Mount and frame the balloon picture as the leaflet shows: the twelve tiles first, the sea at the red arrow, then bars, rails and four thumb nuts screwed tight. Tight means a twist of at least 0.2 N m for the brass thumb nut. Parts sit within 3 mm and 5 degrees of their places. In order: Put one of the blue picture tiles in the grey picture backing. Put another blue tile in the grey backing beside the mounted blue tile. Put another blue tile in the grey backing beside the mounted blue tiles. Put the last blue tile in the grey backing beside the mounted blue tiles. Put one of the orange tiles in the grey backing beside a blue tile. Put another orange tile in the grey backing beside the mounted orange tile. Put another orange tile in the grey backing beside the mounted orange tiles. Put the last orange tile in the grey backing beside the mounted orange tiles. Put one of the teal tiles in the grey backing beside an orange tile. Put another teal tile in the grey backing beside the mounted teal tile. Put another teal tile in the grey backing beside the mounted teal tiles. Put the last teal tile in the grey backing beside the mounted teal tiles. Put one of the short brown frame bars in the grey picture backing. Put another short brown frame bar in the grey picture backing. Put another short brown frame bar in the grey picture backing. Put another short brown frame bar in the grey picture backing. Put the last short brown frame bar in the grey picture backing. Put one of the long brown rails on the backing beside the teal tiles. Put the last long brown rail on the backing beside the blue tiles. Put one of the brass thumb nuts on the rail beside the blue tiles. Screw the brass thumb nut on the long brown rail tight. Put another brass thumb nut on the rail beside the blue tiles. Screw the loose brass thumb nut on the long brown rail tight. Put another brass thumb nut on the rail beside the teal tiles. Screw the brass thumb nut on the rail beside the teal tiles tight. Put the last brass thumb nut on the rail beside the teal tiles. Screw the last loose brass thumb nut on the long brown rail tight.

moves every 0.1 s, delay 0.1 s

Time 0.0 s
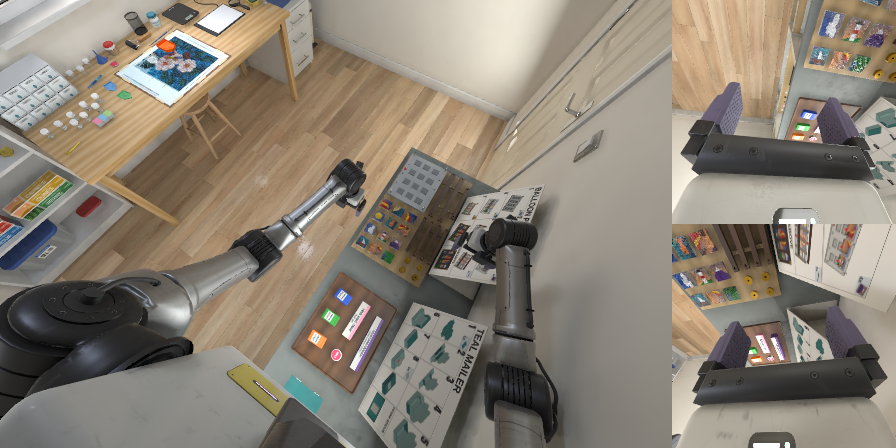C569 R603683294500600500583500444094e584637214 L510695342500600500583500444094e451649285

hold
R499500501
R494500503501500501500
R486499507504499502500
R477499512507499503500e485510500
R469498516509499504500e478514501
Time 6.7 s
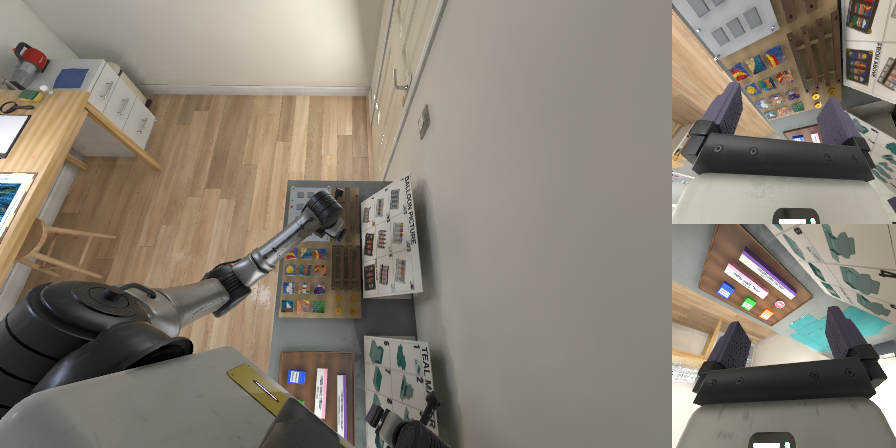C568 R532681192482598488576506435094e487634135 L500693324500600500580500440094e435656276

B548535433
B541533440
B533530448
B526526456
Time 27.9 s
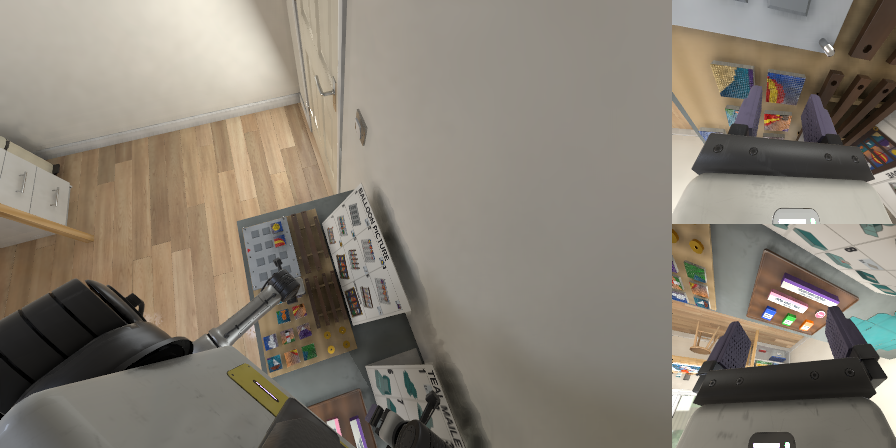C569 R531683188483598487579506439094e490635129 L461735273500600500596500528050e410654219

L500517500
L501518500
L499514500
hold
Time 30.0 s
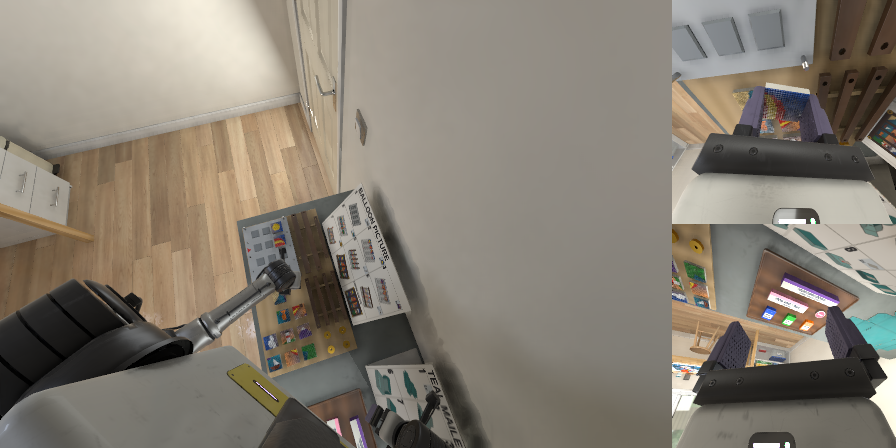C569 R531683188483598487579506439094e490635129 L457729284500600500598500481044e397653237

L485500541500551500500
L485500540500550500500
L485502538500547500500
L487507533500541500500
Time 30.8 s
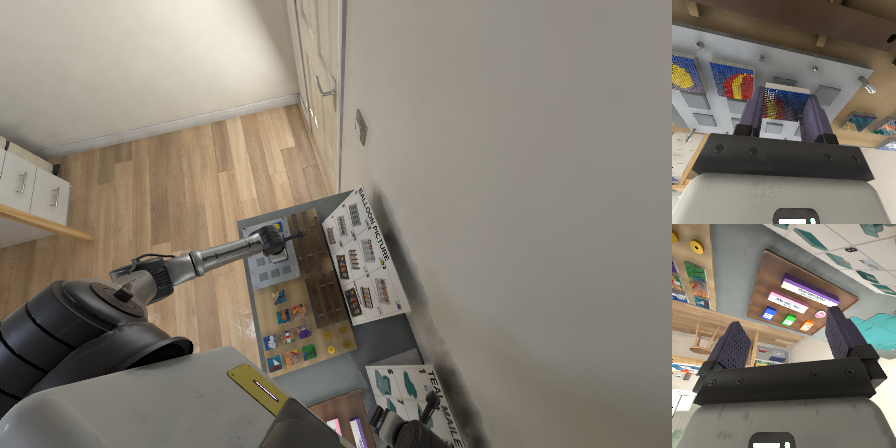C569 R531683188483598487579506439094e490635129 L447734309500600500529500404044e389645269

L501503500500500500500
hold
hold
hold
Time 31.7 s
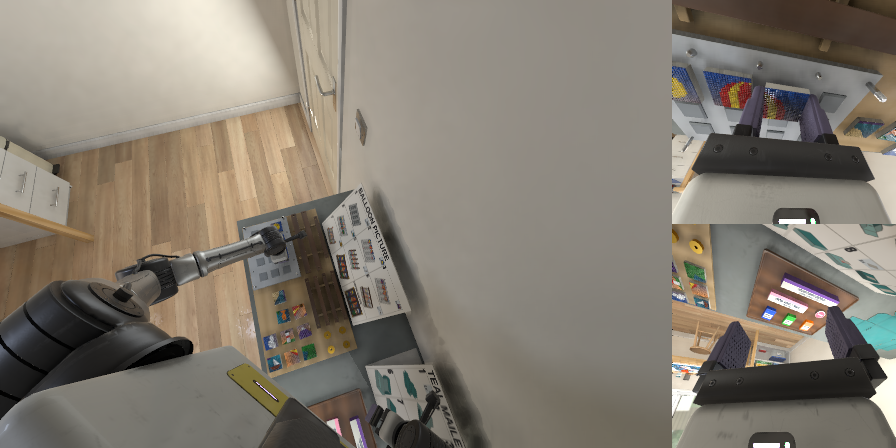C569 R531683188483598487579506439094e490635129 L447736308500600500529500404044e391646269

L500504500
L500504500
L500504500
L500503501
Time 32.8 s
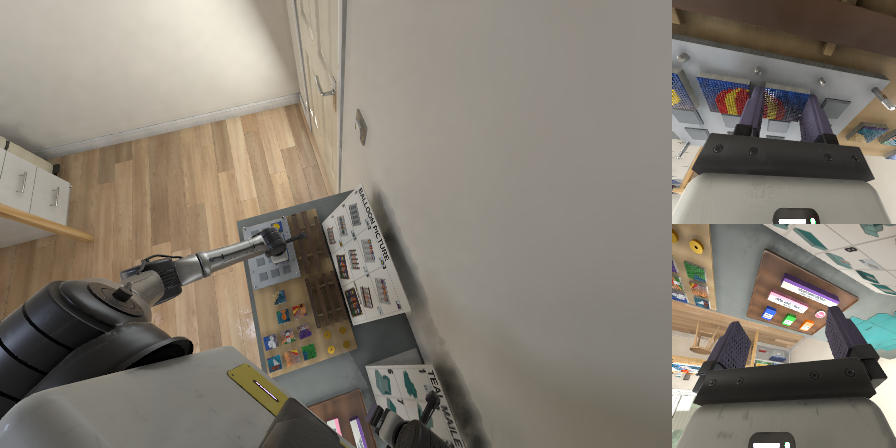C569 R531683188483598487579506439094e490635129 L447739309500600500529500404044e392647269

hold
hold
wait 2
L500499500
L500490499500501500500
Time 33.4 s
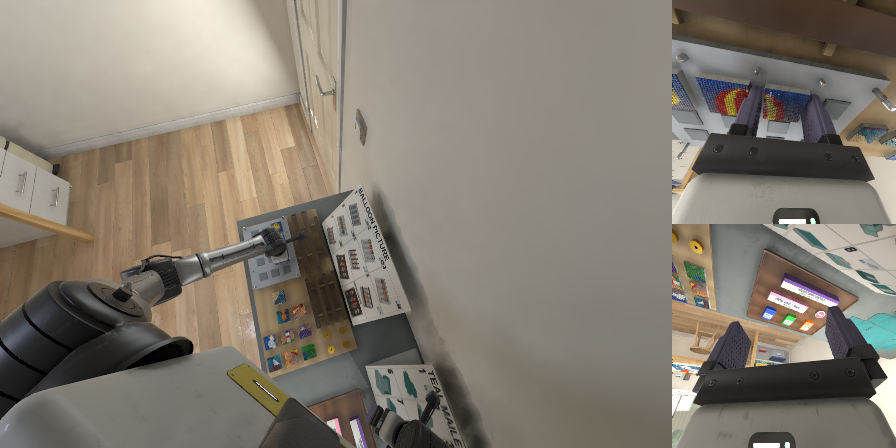C569 R531683188483598487579506439094e490635129 L447739309500600500529500404050e392647269

L500478498500503500500
L499473485500517500500
L497477468500536500500
L496487455500550500500
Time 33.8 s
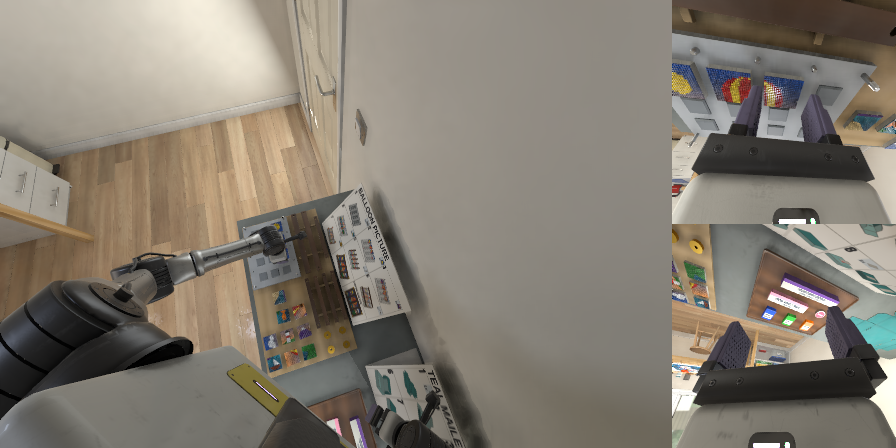C569 R531683188483598487579506439094e490635129 L447731305500600500514500401050e384642270

L496495451500555500500
L497500451500556500500
L497500451499556500500
L497500451499556500500
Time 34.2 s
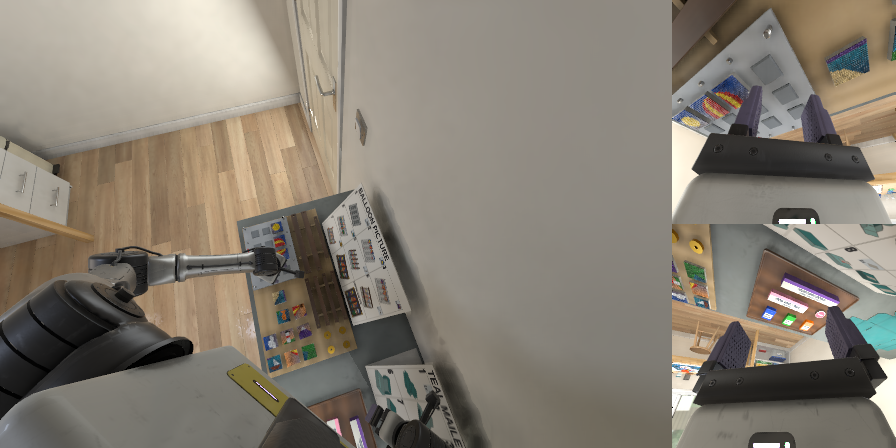C569 R531683188483598487579506439094e490635129 L446729285500600501440501420050e379636274

L497500451500556500500
L497500450500556500500
L497500451500556500500
L496500451500556500500
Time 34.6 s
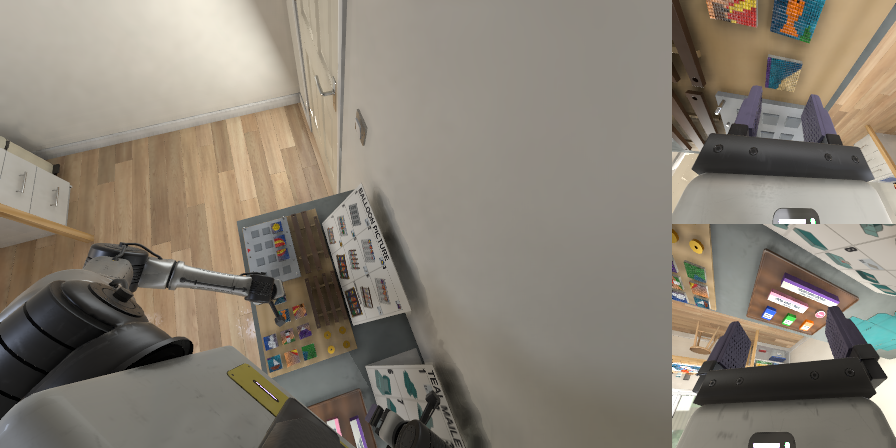C569 R531683188483598487579506439094e490635129 L444728264500600500401500488050e379635276

L497500451500556500500
L497501451499556501500
L498501452499555501500e513511497
L498503456500551500500
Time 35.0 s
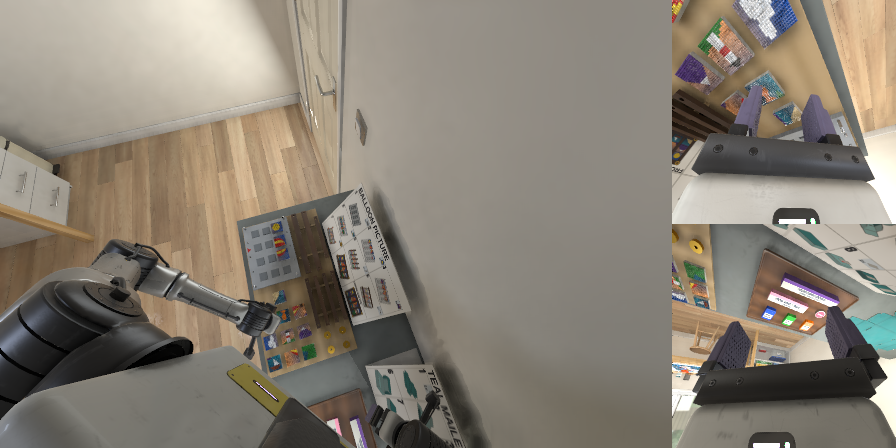C569 R531683188483598487579506439094e490635129 L443729245500600500422500563050e383639276

L497505460500544500500
L498511474500530500500
L500516487499515500500
L499513496499505500500
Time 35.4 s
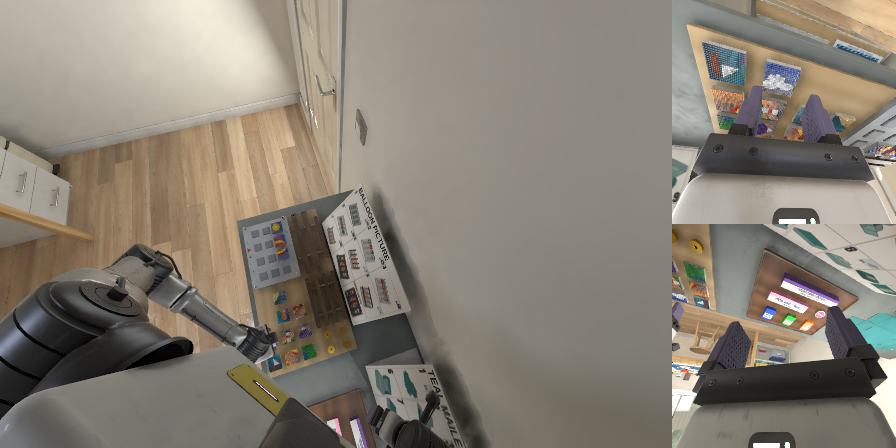C569 R531683188483598487579506439094e490635129 L442732231500600500466500594050e389643274

hold
L500500501500500500500
L500500501
hold
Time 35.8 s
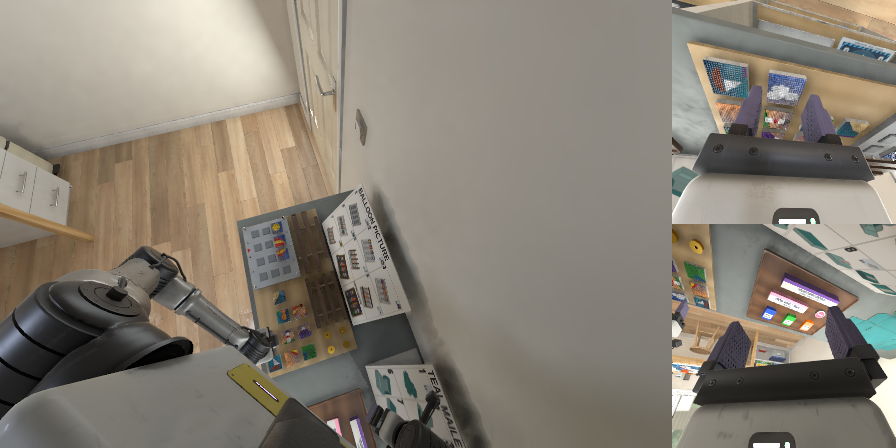C569 R531683188483598487579506439094e490635129 L442734230500600500468500595050e389643274

L500507500
L500515500
L501519500
L501517499
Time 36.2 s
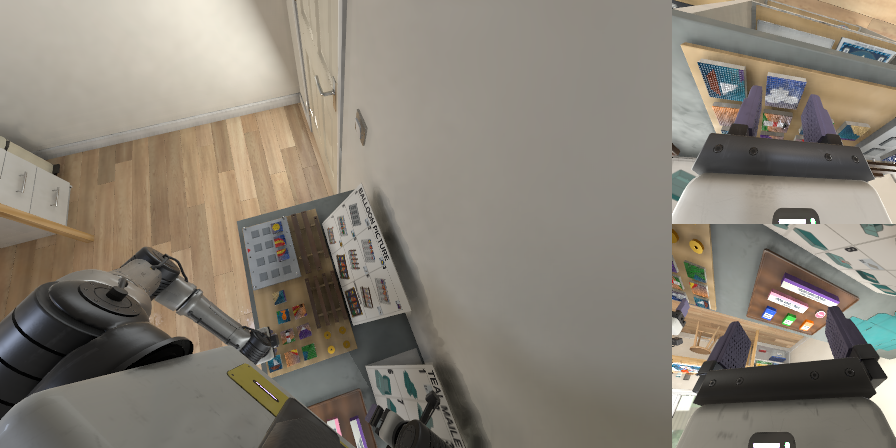C569 R531683188483598487579506439094e490635129 L442738230500600500468500595050e391645273

L500511500
hold
hold
hold
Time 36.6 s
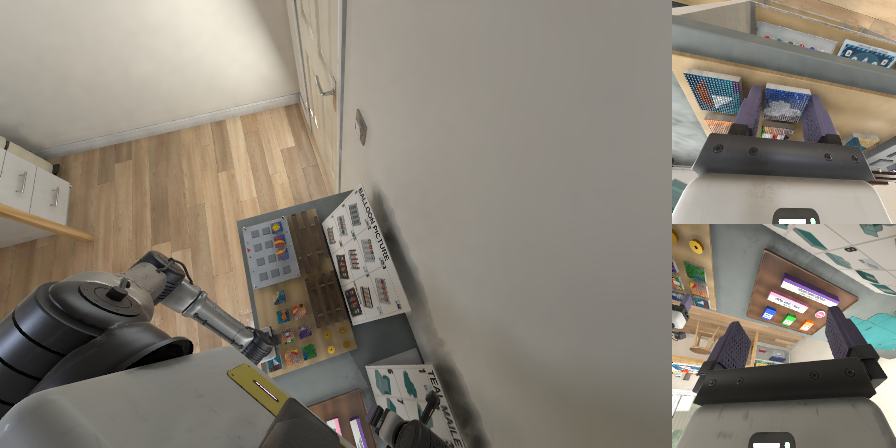C569 R531683188483598487579506439094e490635129 L442742230500600500468500595050e392646272

L500500500500500500460
L500500500500500500460
L500500500500500500460
hold
L500500500500500500460
L500500500500500500490
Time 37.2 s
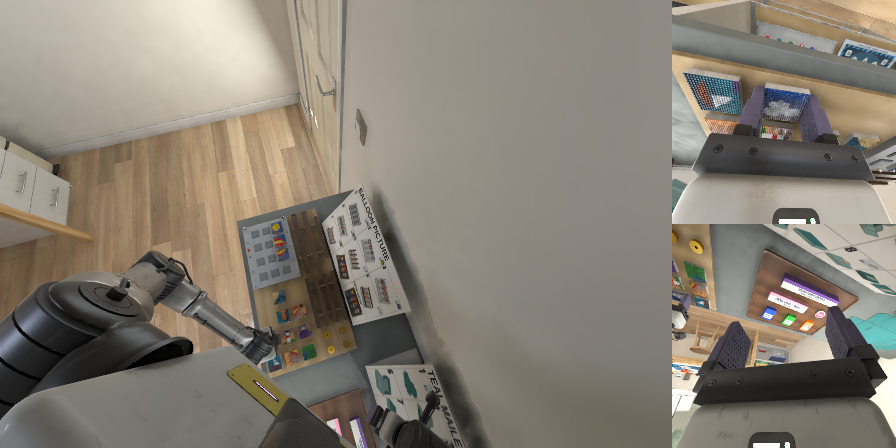C569 R531683188483598487579506439094e490635129 L442742230500600500468500595045e392646272

L500495500500500500490
L500483500500500500490
L500472505500493500500
L502468517500476500500
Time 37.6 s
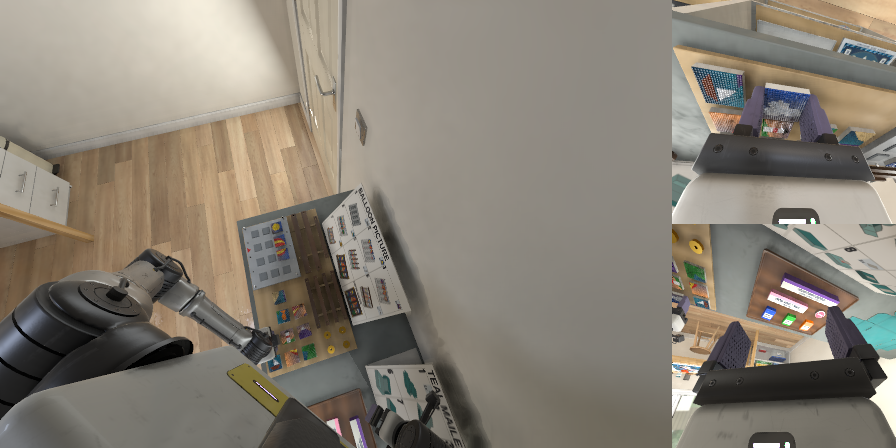C569 R531683188483598487579506439094e490635129 L442736231500600500465500594044e390644274

L504473530500459500500
L505485538500448500500
L506495541500444500500
L506500541500443500500
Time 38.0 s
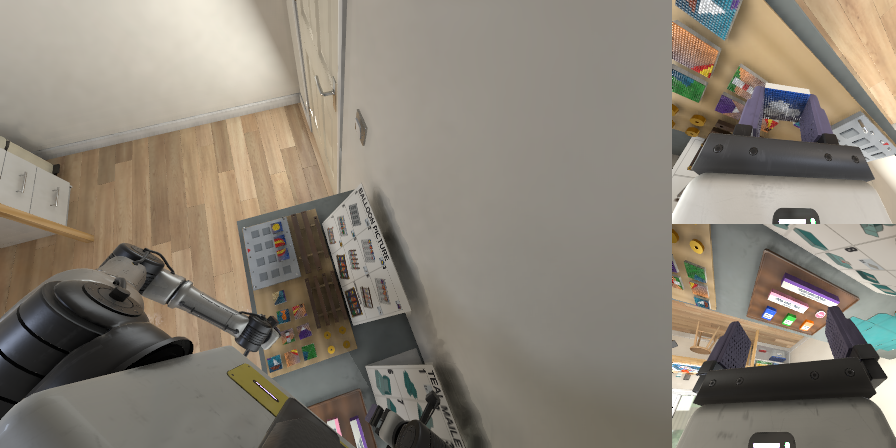C569 R531683188483598487579506439094e490635129 L444729245500600500414500552044e382638274

L506500540501443500500
L506500541501442500500
L506500541500442500500
L506500541500443500500
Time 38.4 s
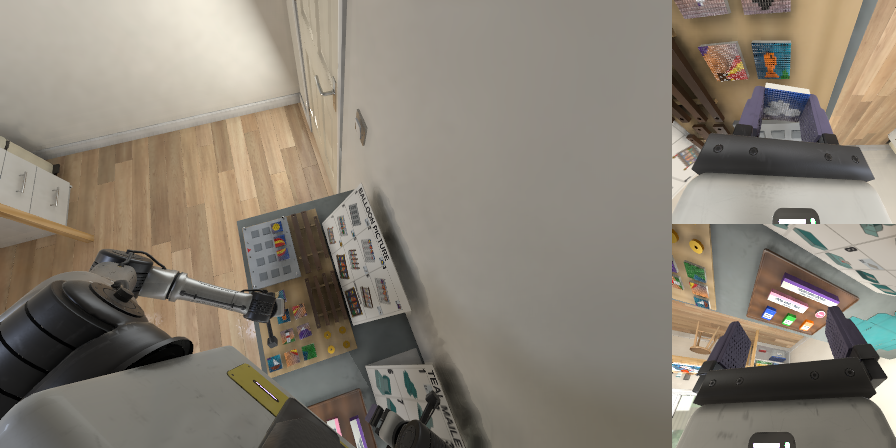C569 R531683188483598487579506439094e490635129 L447729262500600500404500472044e379638271

L506500540500443500500e500506485
L506500540500443500500e503509483
L506500540500443500500
L506500541501444500500
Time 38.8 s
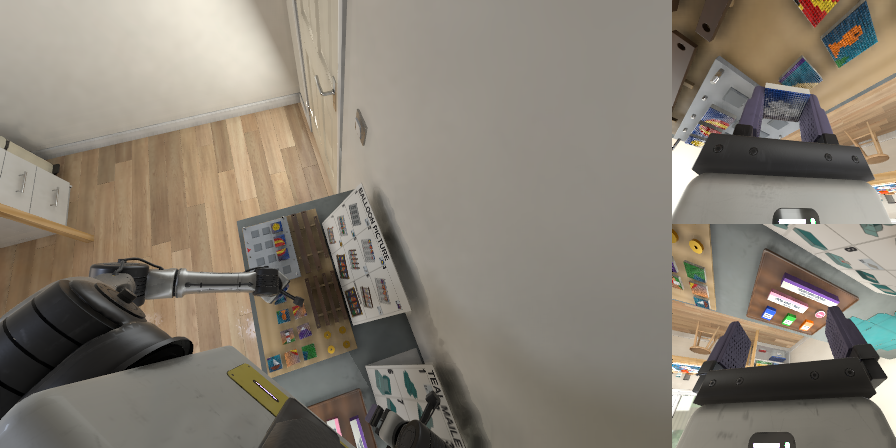C569 R531683188483598487579506439094e490635129 L449728278500600499455500411044e380641265

L506501539501446500500
L505505535500451500500
L504511527500461500500
L503516515500478500500
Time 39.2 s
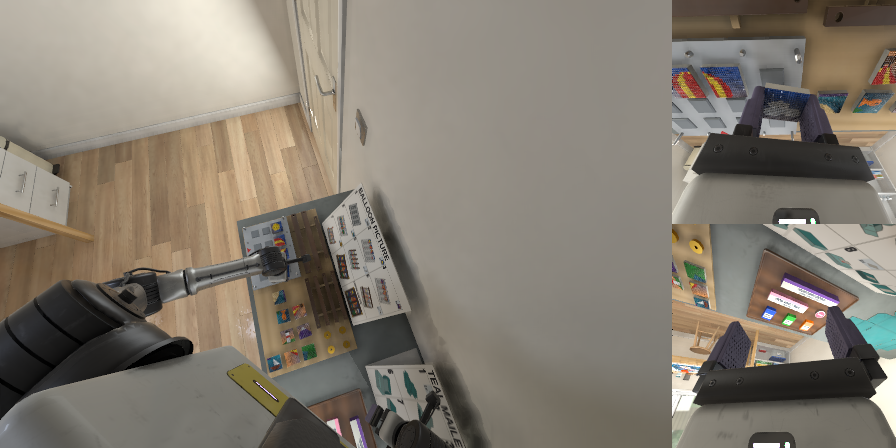C569 R531683188483598487579506439094e490635129 L451731293500600500522500402044e387646260

L501517506500491501500
L500510502
L500503501501500500500
hold
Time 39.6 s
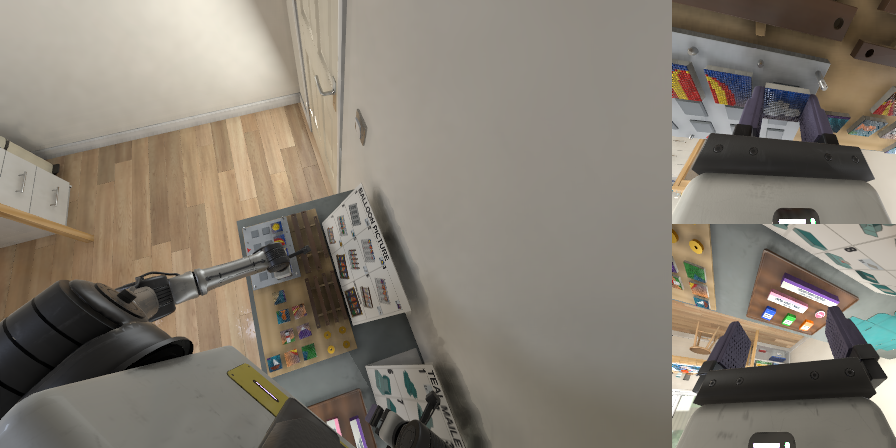C569 R531683188483598487579506439094e490635129 L452735294500600500530500404044e390648259

hold
hold
L500502500
L500503500
L500504499
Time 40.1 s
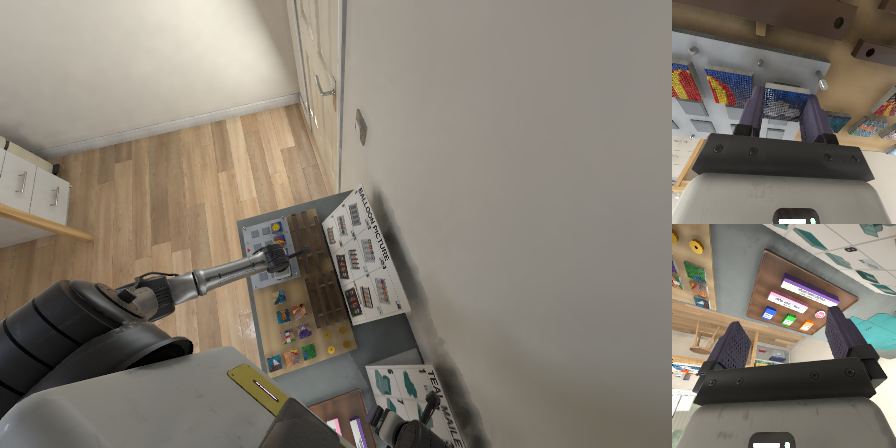C569 R531683188483598487579506439094e490635129 L451736294500600500529500404044e390648259

L500504500
L500505500
L501504500
L500504500
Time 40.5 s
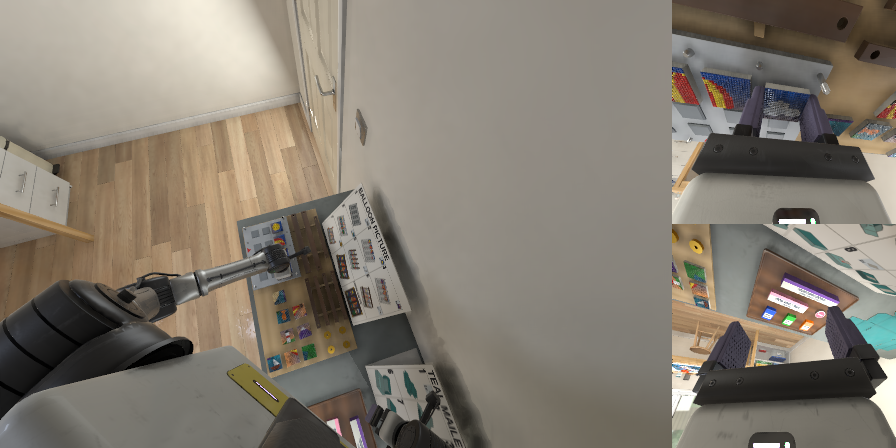C569 R531683188483598487579506439094e490635129 L452737294500600500529500404044e391649259

L500504500
L500504500
hold
L500501499
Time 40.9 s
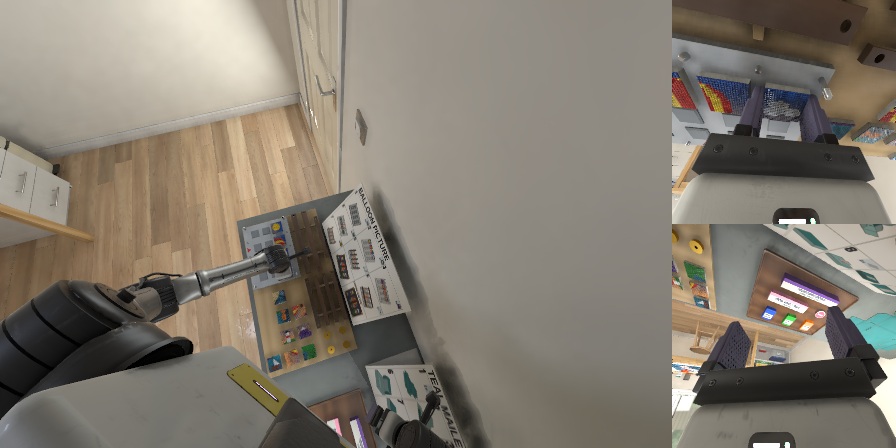C569 R531683188483598487579506439094e490635129 L452739294500600500529500404044e392649259

hold
hold
L500501500500500500514
L500501500500500500506
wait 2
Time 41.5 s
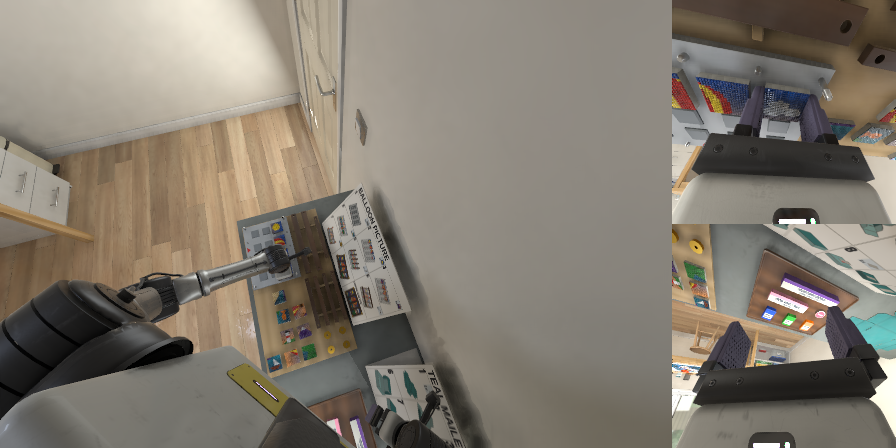C569 R531683188483598487579506439094e490635129 L452739294500600500529500404051e392649259

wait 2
L500496499
L500486499
L503477493500494500500
L509475476500479500500
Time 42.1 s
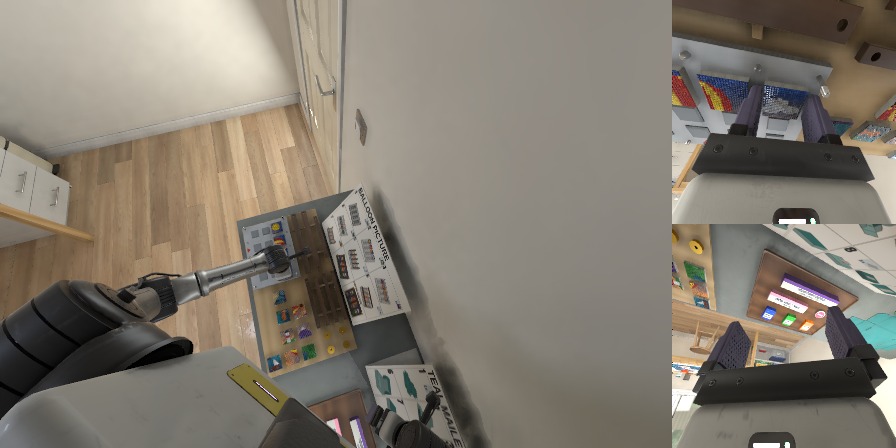C569 R531683188483598487579506439094e490635129 L452735294500600500530500405050e389648258

L516480457500465500500
L520490444499455500500
L521496441500451500500e526509422
L522499440500449500500
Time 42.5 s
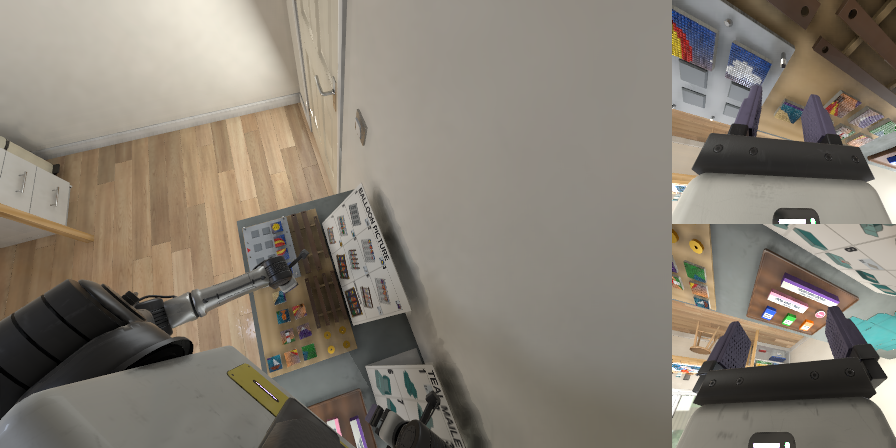C569 R531683188483598487579506439094e490635129 L458728276500600500573500431050e394652234

L521501439500450500500
L521501441500450500500
L520502444500453500500
L518505451500459500500
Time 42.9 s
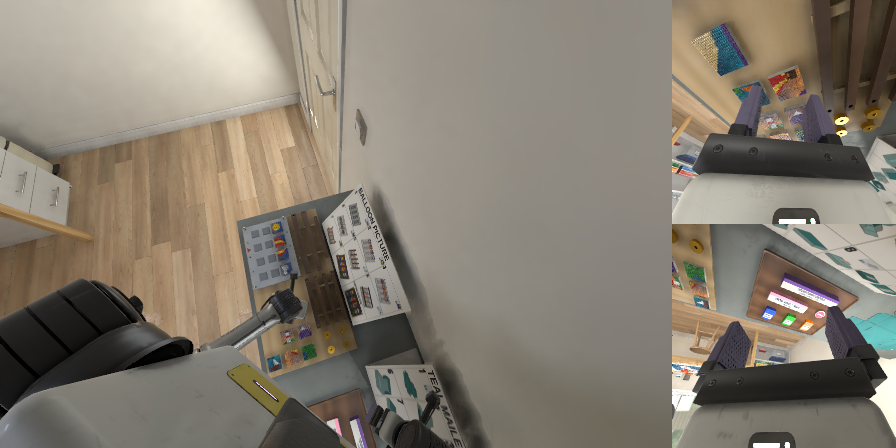C569 R531683188483598487579506439094e490635129 L467729252500600500600500496050e411648202

L513509463500469501500e525488467
L507513480500482501500e508497493
L502514494e500503505
L501509500e500503505
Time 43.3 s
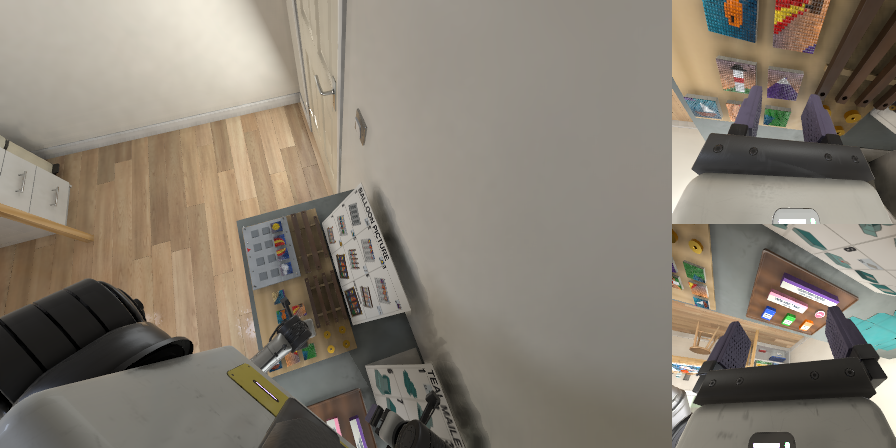C569 R531683188483598487579506439094e490635129 L471733239500600500594500533050e417646194

L501503499500500499500
hold
hold
L500508501500499500500
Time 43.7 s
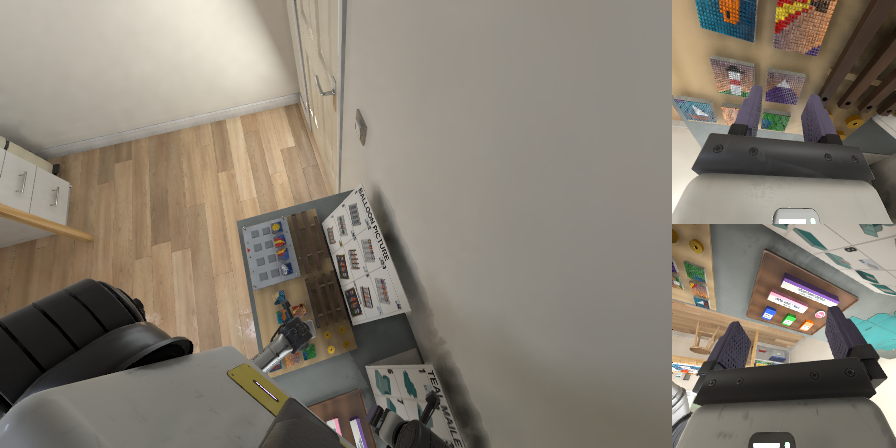C569 R531683188483598487579506439094e490635129 L471734239500600500594500533050e417646195

L499516500500498500500
L499519500
L500515500
L500509500
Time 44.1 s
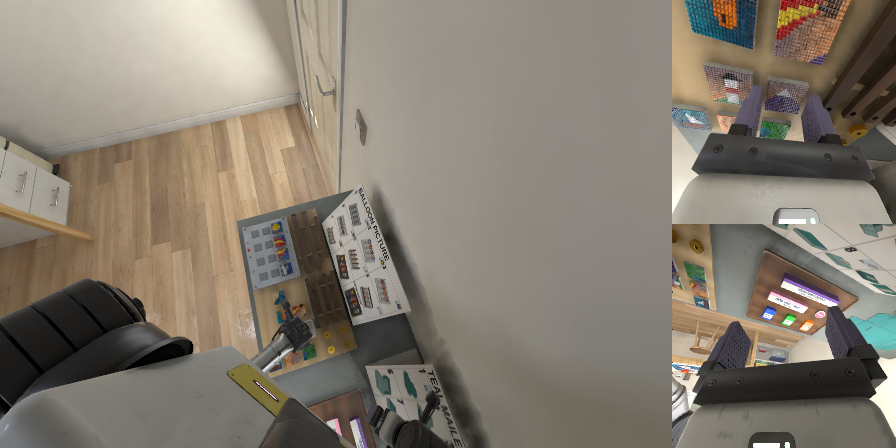C569 R531683188483598487579506439094e490635129 L471740239500600500594500535050e419648197

hold
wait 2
L500500500500500500460
L500500500500500500460
L500500500500500500460
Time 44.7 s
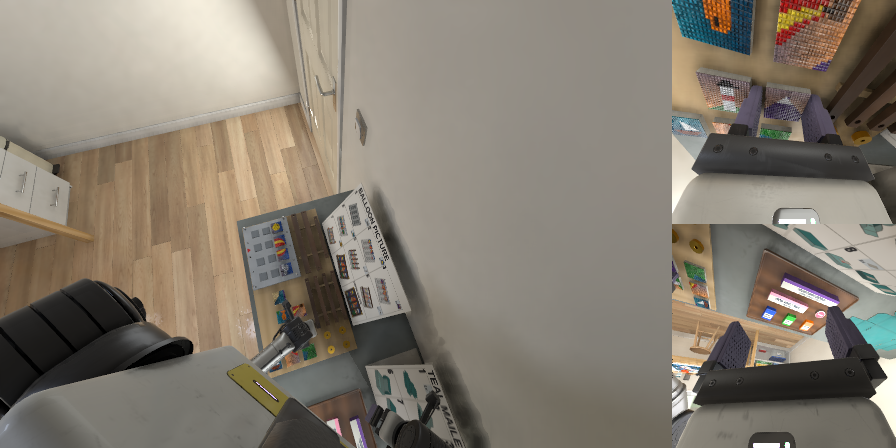C569 R531683188483598487579506439094e490635129 L471742239500600500594500535050e419648197

hold
L500500500500500500460
L500500500500500500490
L500493500500500500490
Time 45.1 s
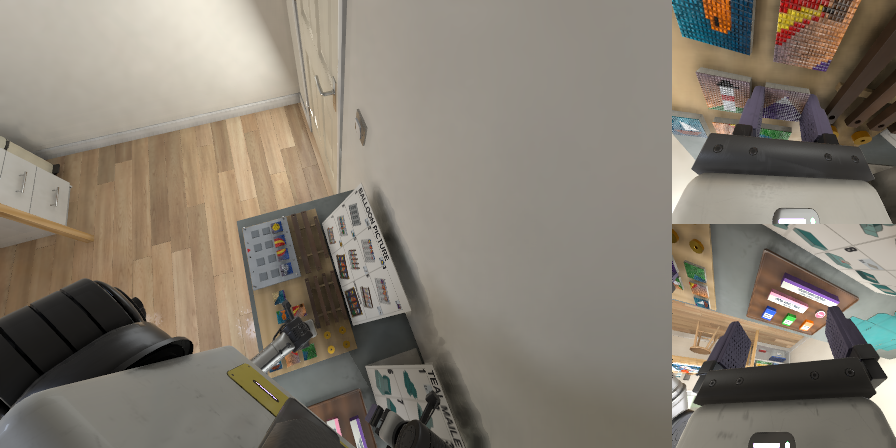C569 R531683188483598487579506439094e490635129 L471742239500600500594500535044e419648197

L500481500500500500490
L496471510500505500500
L487469527500513501500
L479475546500522501500e465509535
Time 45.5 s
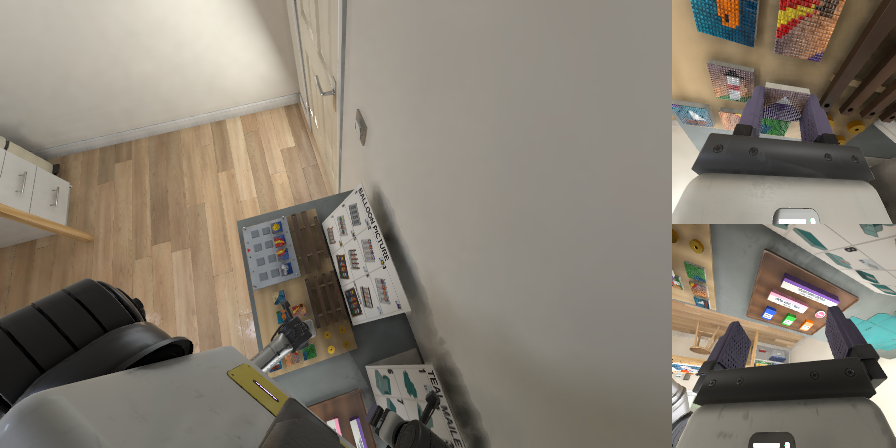C569 R531683188483598487579506439094e490635129 L470733241500600500595500530044e414647197

L474487557500527500500e460514554
L472496562500530500500
L471500563500530500500
L472500563500530500500
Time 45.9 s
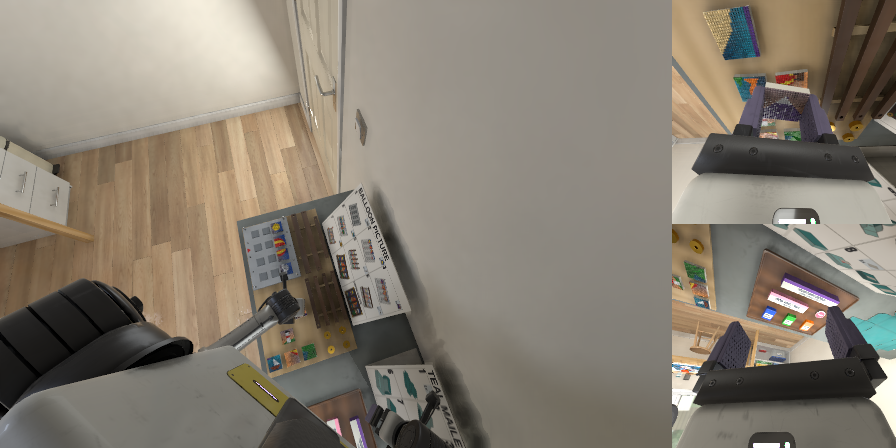C569 R531683188483598487579506439094e490635129 L460728264500600500600500492044e399651220

L471500562500530500500
L471499562500530500500
L471499562500530500500
L472500562500531500500
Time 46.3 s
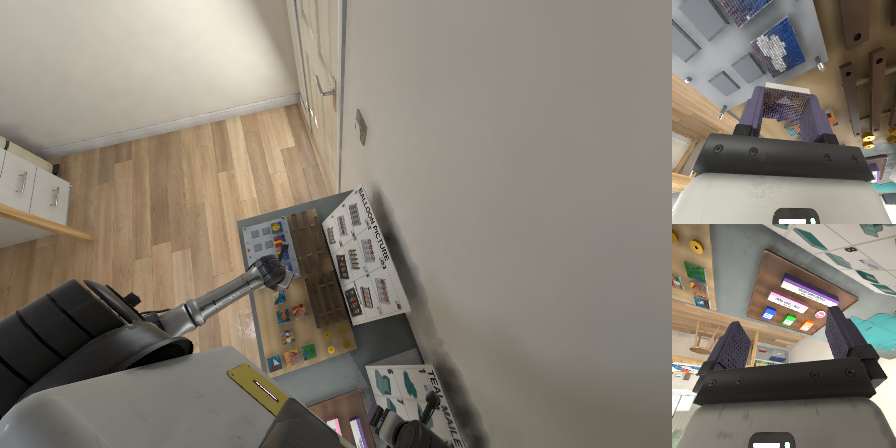C569 R531683188483598487579506439094e490635129 L448728290500600500587500451044e388649247

L472500561500531500500
L472500561500530500500
L472500562500530500500
L474502558500528500500
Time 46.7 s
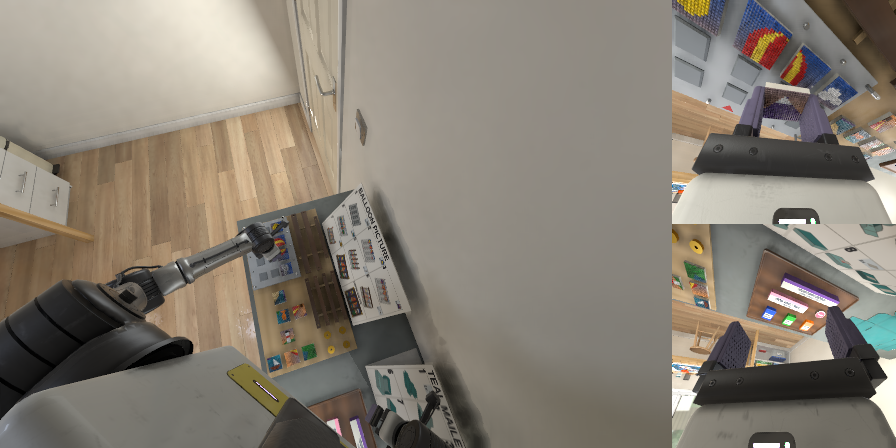C569 R531683188483598487579506439094e490635129 L436729315500600500559500419044e384642269

L477505551500525500500
L483511535500518500500
L491516518500510500500
L497515505
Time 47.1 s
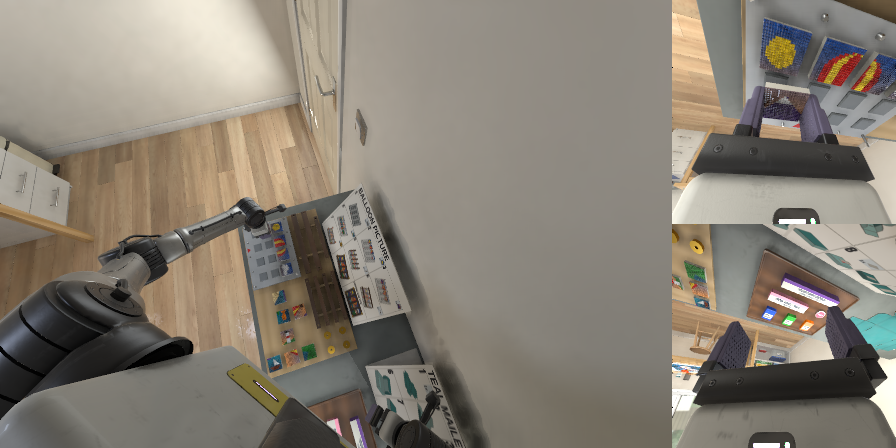C569 R531683188483598487579506439094e490635129 L428732334500600500531500405044e388639280

L501509500
hold
hold
hold
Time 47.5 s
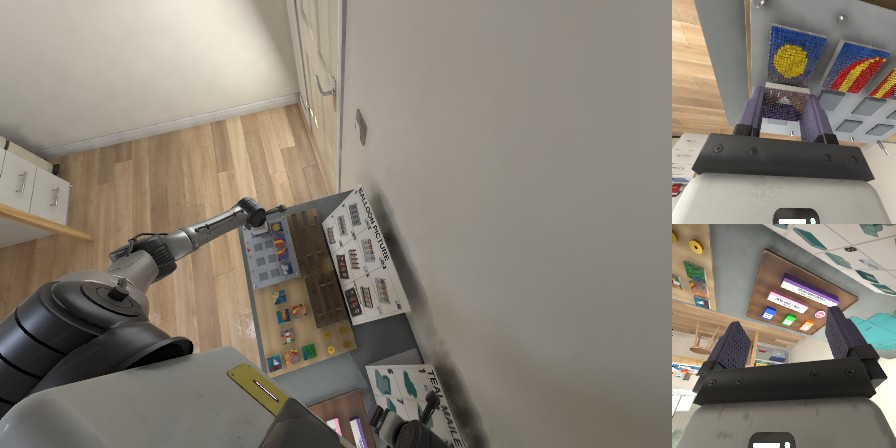C569 R531683188483598487579506439094e490635129 L428735334500600500530500404044e389640281

L499500500
L499502500
L499504500
L500505499
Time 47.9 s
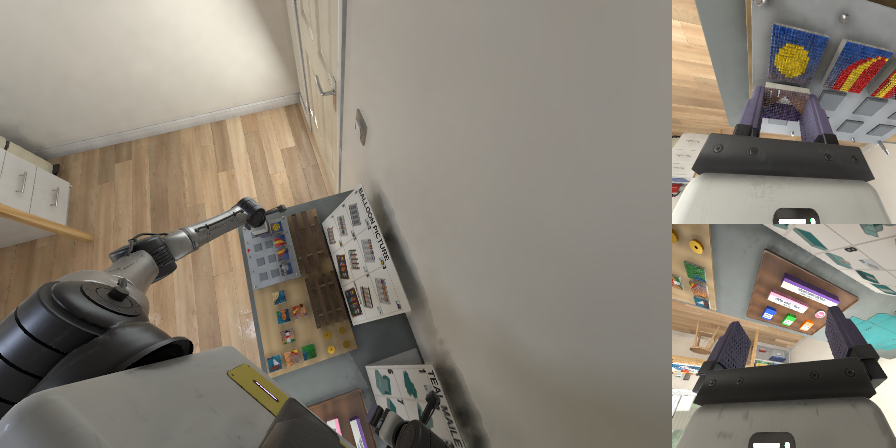C569 R531683188483598487579506439094e490635129 L427736334500600500530500405044e390641281

L500504500
L501504500
L501503500
L501504499
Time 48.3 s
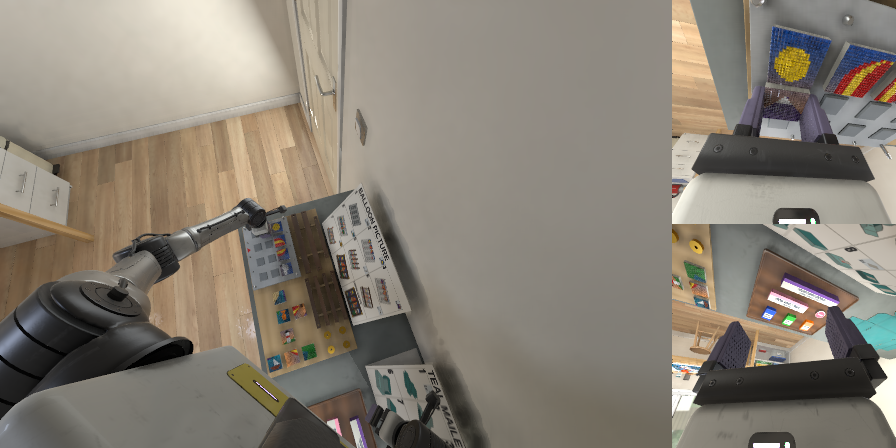C569 R531683188483598487579506439094e490635129 L428737334500600500530500405044e391641281

L500504500
L500504500
L500503500
hold
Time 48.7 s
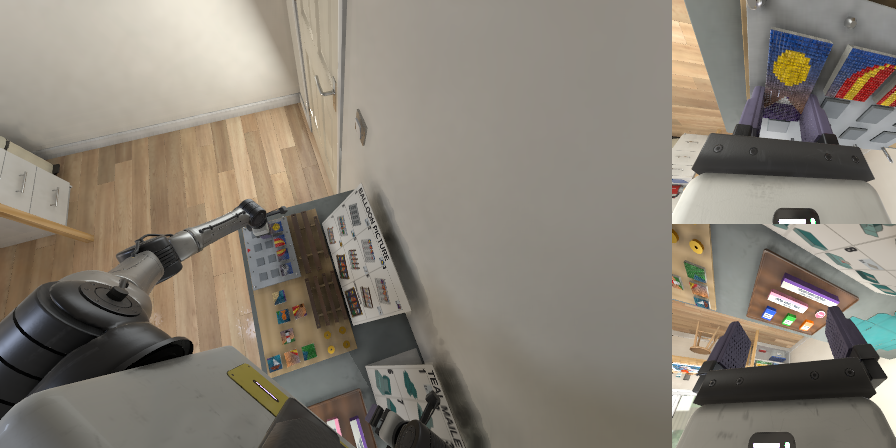C569 R531683188483598487579506439094e490635129 L428739334500600500530500404044e392642281

hold
L500500500
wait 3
L500500500500500500514
L500500500500500500506
hold
hold
L500499500
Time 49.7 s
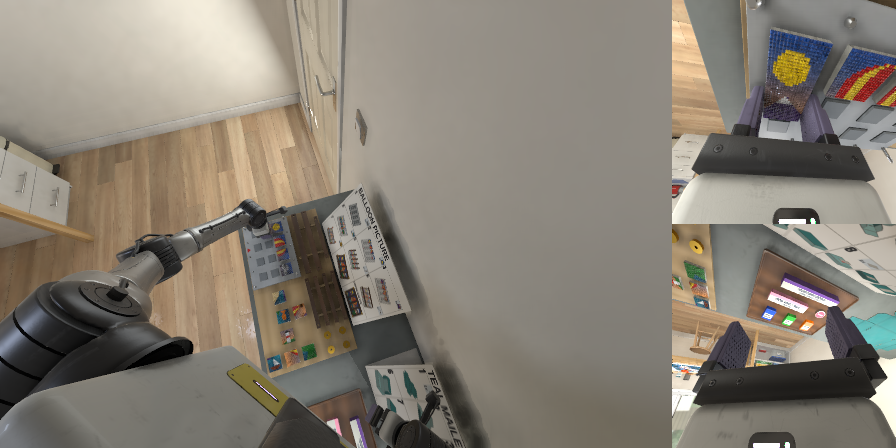C569 R531683188483598487579506439094e490635129 L428739334500600500530500404056e392642281

L500491500
L501480498
L507475484
L517477466
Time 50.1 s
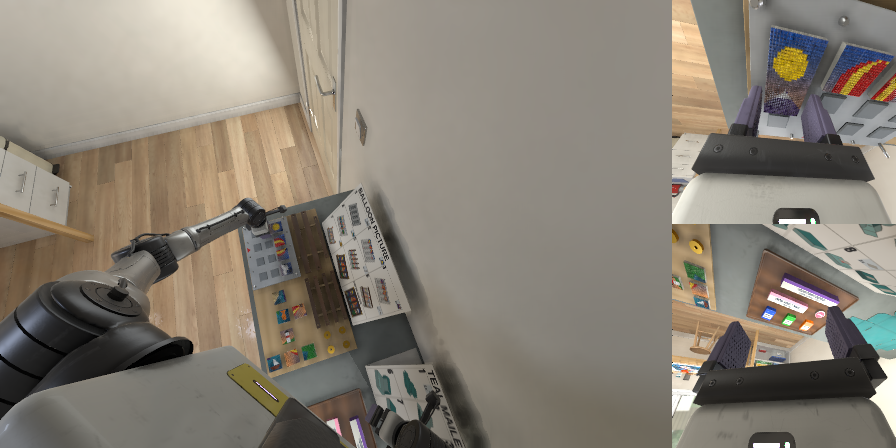C569 R531683188483598487579506439094e490635129 L428733333500600500530500405050e387639279

L525487450
L528495444500499500500
L529499441
L529500441500499500500
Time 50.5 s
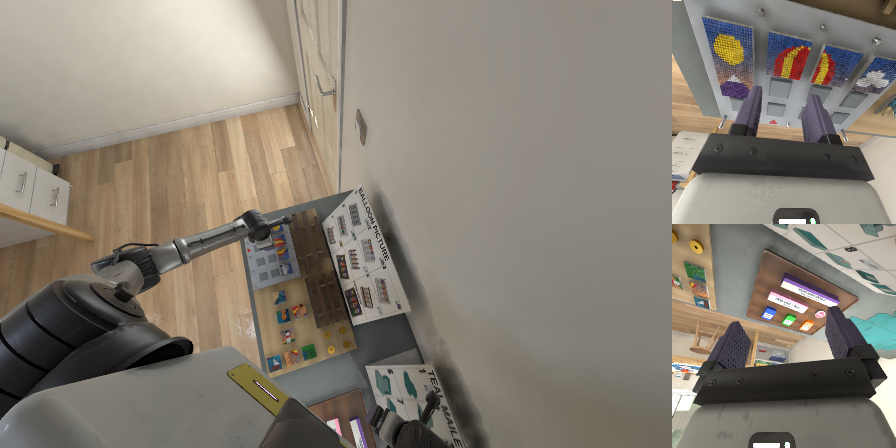C569 R531683188483598487579506439094e490635129 L438728314500600500530500405050e382641269

L529501441500499500500
L529501442
L529501442499499500500
L529500442
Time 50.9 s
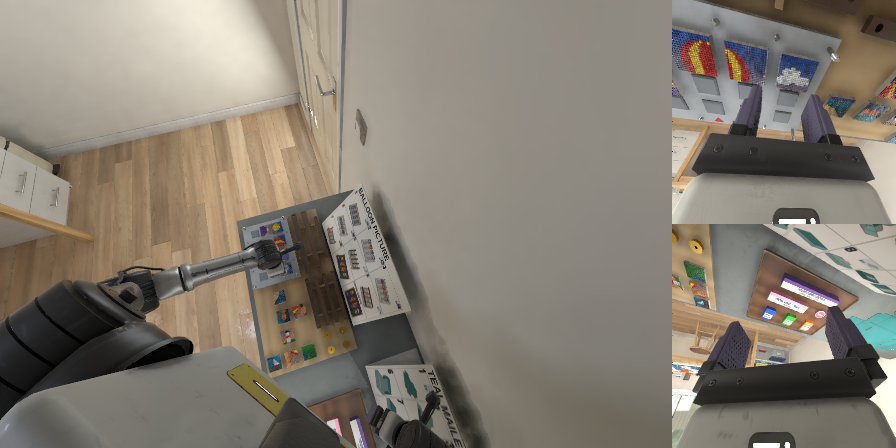C569 R531683188483598487579506439094e490635129 L450728289500600501532501405050e384646257

L529500443500499500500
L528501443
L525504448500499499500
L521507456
